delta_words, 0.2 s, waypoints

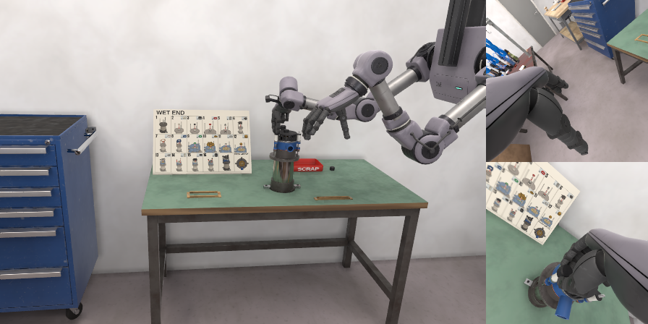R 162 365 1643, 0 100 0, -11 0 99, 19, tips 14 29 124, 22 63 126, 5 64 125, -12 43 56, -28 40 51. L 245 241 1047, 0 100 0, 100 0 6, 96, tips 15 12 123, 26 -105 124, 5 -106 125, -16 -106 122, -40 -102 103. Base. Camera 653, 1 30 95, 100 -4 0

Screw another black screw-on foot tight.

R right 0 cw 21 tipright 1 close 15t502511497i499493498m500496498r500500500l500500500 L right 0 tipaway 0t500500500i500500500 B500500500
